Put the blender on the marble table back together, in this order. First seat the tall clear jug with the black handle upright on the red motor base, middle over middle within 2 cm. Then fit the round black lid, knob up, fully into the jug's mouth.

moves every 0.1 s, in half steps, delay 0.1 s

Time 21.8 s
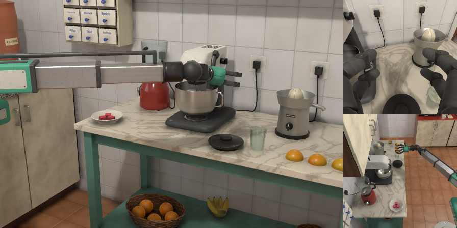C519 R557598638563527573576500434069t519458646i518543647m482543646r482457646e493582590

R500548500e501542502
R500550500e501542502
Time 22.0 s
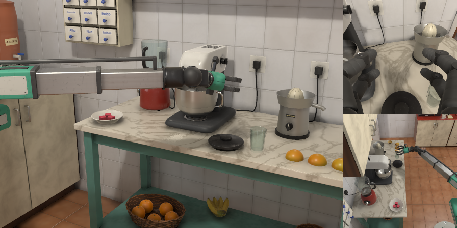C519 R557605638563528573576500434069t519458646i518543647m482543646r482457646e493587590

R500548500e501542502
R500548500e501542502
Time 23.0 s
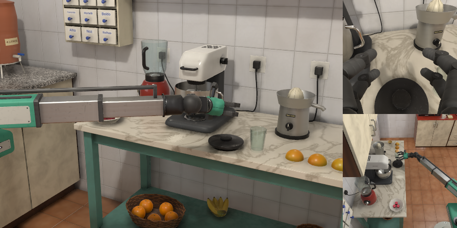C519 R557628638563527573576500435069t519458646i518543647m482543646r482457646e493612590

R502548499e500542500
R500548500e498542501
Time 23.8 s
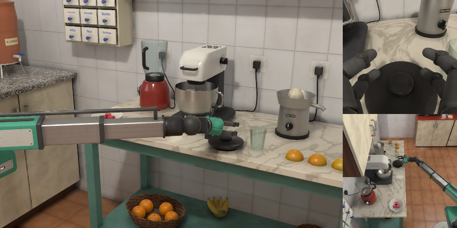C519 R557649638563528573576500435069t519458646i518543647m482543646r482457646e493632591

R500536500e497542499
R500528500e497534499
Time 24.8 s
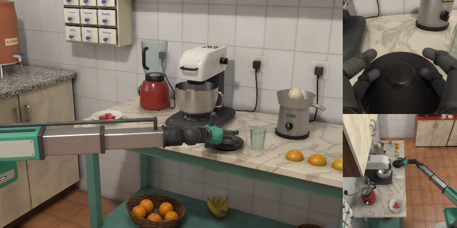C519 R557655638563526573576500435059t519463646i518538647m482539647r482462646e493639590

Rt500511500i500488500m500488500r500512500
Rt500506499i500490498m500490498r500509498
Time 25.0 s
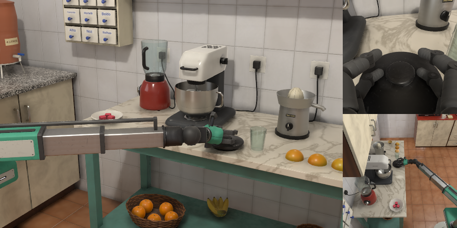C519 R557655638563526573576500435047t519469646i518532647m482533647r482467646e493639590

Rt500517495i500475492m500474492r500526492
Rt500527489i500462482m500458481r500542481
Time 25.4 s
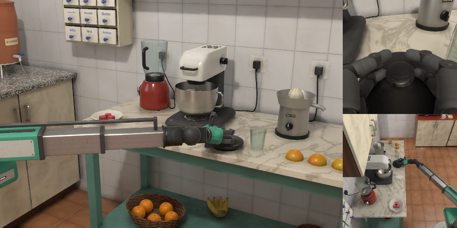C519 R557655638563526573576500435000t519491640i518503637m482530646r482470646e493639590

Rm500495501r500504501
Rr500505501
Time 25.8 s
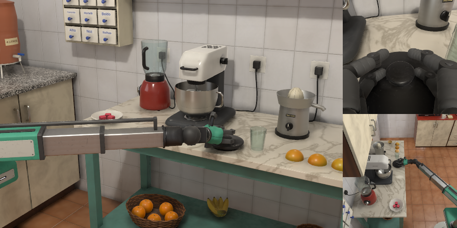C519 R557655638563526573576500435034t519474646i518524646m482531648r482469648e493639590

Rr500509499
R500496500i500501500m500490498r500510498
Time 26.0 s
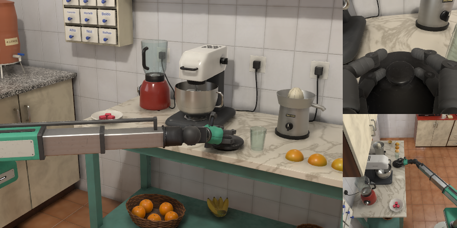C519 R557655638563526573576500435036t519473647i518526647m482531648r482469648e493639590

R500490500m500489498r500511498
R500482500m500488497e500482500
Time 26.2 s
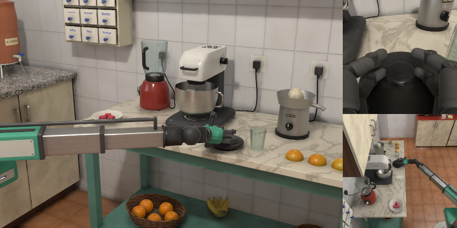C519 R557654638563526573576500435037t519473647i518526647m482531648r482469648e493638590

R500474500m500487497r500512497e500474500
R500466500m500487496r500513497e498468501
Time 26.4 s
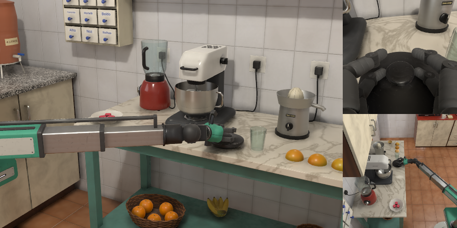C519 R557651638563526573576500435037t519473647i518526647m482531648r482469648e493635590

R500460500m500486496r500514497e498462501
R500456500r500515496e498458501
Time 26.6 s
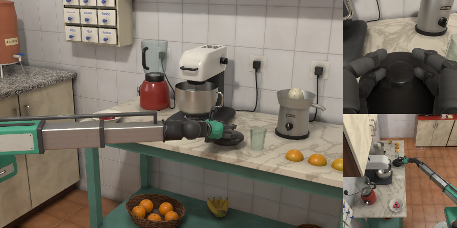C519 R557647638563526573576500435037t519473647i518526647m482531647r482469648e493631590

R500450500m500485496r500516496e498456501
R500444500m500484496e497456499
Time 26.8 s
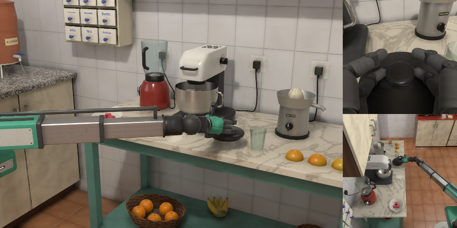C519 R557642638563526573576500435037t519473647i518526647m482531647r482469647e493626590

R500444500m500483496r500517496e497458499
R500448500m500482495r500517495e497458499
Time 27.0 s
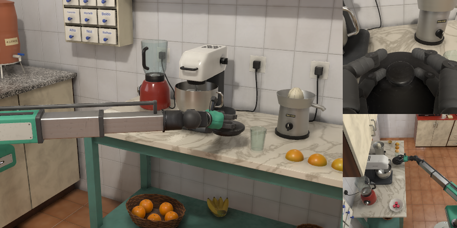C519 R557636638563524573576500435037t519473647i518526647m482531647r482469647e493621590

R500452500r500518495e498458501
R500450500m500481495r500519495e498458501
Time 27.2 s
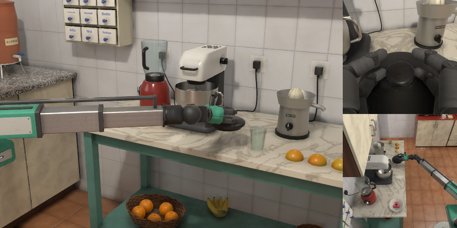C519 R557631638564524573576500435037t519473647i518526647m482531647r482470647e493616590

R500450500m500480495r500519495e498458501
R500452500m500479494r500520494e498458501
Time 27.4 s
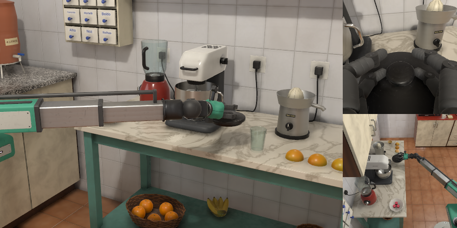C519 R557626638564524573576500435037t519473647i518526647m482531647r482470647e493611590

R500452500r500521494e498458501
R500452500m500478494e498458501
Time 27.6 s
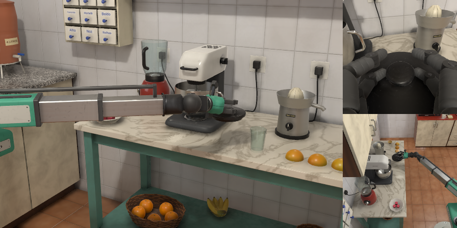C519 R557621638564524573576500435037t519473647i518526647m482531647r482470647e493606590

R500450500m500477493r500522493e498458501
R500450500e497458499
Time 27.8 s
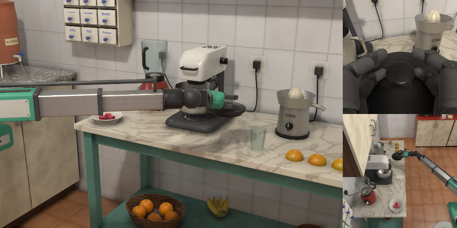C519 R557615638564524573576500435037t519473647i518526647m482531647r482470647e493601590

R499450498m500476493r500523493e497458499
R499450498m500475492r500524493e497456499
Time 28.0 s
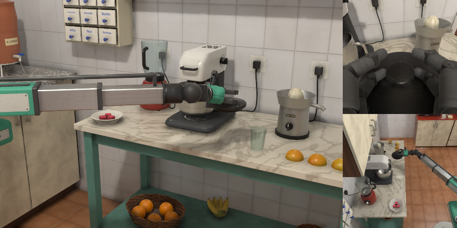C519 R557610638564524573576500434037t519473647i518526647m482531647r482470647e493596590

R500450500e498458501
R500452500m500474492r500525492e498456501
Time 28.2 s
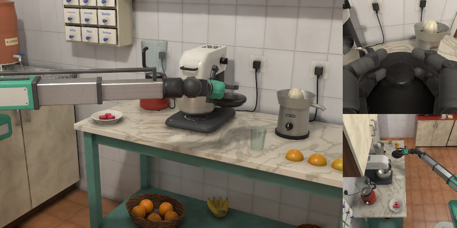C519 R557606638564524573576500435037t519473647i518526647m482530647r482470647e493591590

R500452500m500473491e498458501
R500452500r500526492e498458501
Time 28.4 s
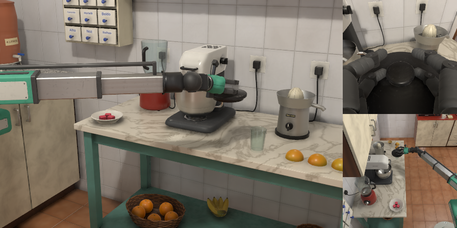C519 R557601638564524573576500435037t519473647i518526647m482530647r482470647e493586590

R500452500m500472491e498458501
R500448500m500471491r500527491e498458501
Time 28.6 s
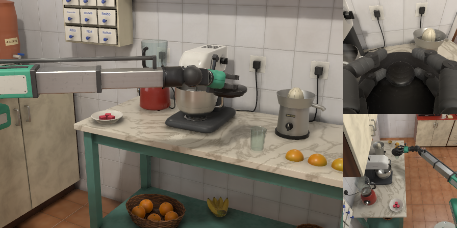C519 R557596638564525573576500435037t519473647i518526647m482530647r482470647e493581590

R500450500m500471490r500528491e498458501
R500452500m500470490e498458501
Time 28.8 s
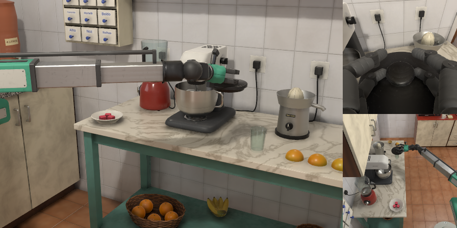C519 R557591638564524573576500434037t519473647i518526647m482530647r482470647e493576590

R500452500r500529491e498458501
R500450500m500469489r500529490e498458501
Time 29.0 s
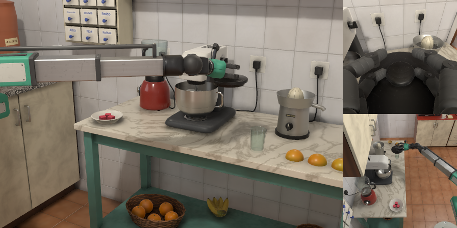C519 R557586638564524573576500435037t519473647i518526647m482530647r482470647e493571590

R500452500m500468489r500530490e498458501
R500452500e498458501
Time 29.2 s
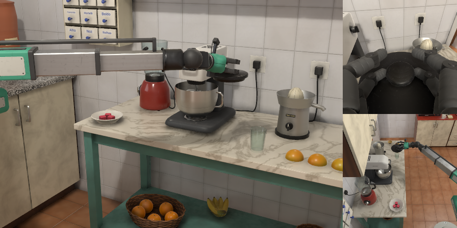C519 R557581638564524573576500434037t519473647i518526647m482530647r482470647e493566590

R500452500m500467488r500531489e498456501
R500450500e498458501
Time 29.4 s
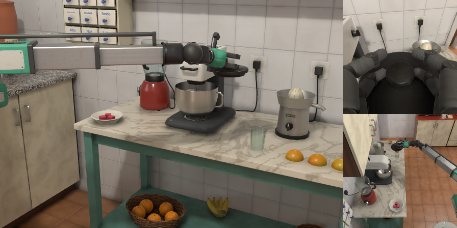C519 R557576638563525573576500435037t519473647i518526647m482530647r482470647e493561590

R500452500m500466488r500532489e498458501
R500454500m500466487r500533488e498458501
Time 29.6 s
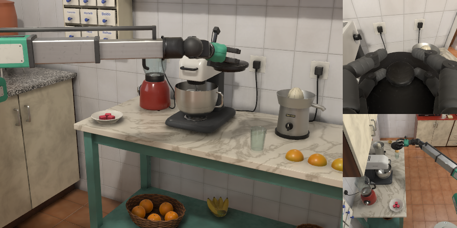C519 R557571638564525573576500434037t519473647i518526647m482530647r482470647e493556590

R500460500m500465487e498456501
R499468498r500534488e498462501
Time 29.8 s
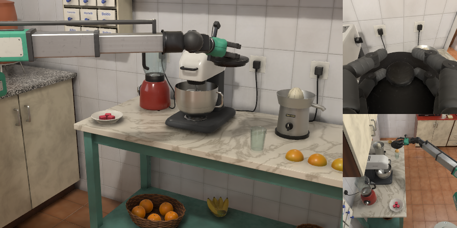C519 R557567638563526573576500435037t519473647i518526647m482530647r482470647e493551590

R500476500m500464486r500534487e498474501
R500484500r500535487e498484501
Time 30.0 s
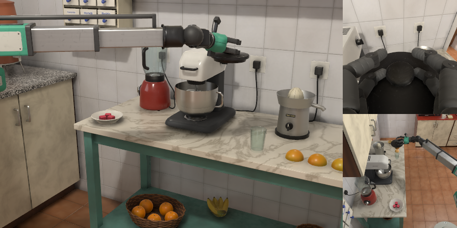C519 R557564638563526573576500434037t519473647i518526647m482530647r482470647e493548590

R500492500m500463486
Rm500462485r500536486
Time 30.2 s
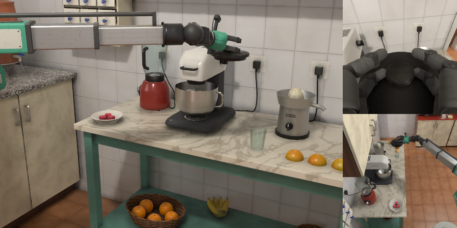C519 R557563638563526573576500435037t519473647i518526647m482530647r482470647e493547590

hold
Rm500462484r500537486
Rm500461484
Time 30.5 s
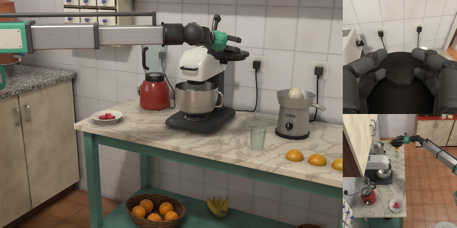C519 R557563638563526573576500435037t519473647i518526647m482530647r482470647e493547590

Rr500538485
R491498500
R474498503r500539484
R453498506m500461483
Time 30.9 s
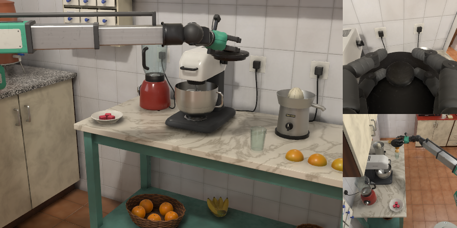C519 R556563638563526573576500435037t519473647i518526647m482530647r482470647e491547590

R432500510
R414500514500498500500
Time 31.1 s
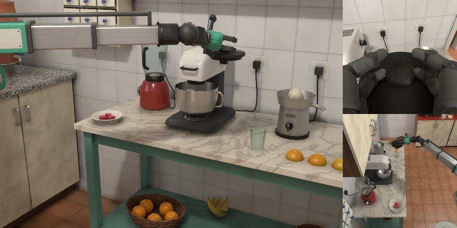C519 R550563639563526573576500435037t519473647i518526647m482530647r482470647e484547591

R398498518
R389500523500498500500
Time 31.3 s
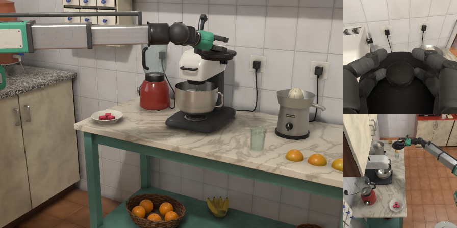C519 R539563641563526574576500435037t519473647i518526647m482530647r482470647e473547593

R388500529500496500500
R391500534r500539483
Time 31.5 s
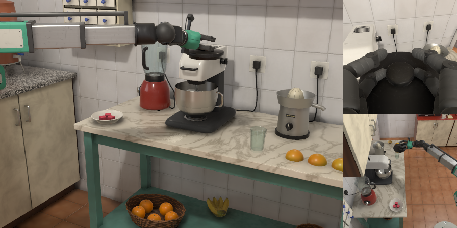C519 R527563644562526574577500436037t519473647i518526647m482530647r482470647e461547595

R392500540500496500500
R393500546
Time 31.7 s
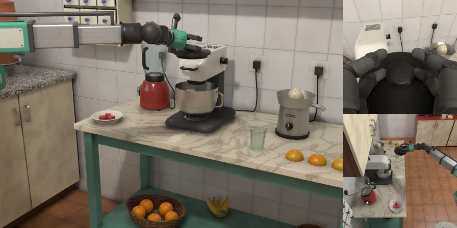C519 R515563648561526575577500437037t519473647i518526647m482530647r482470647e450547598

R396500552500496500500
R402500558
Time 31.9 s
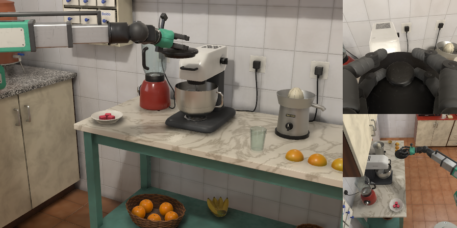C519 R503563653561526575578500437037t519473647i518526647m482530647r482470647e439547602

R406500565500496500500
R412500572
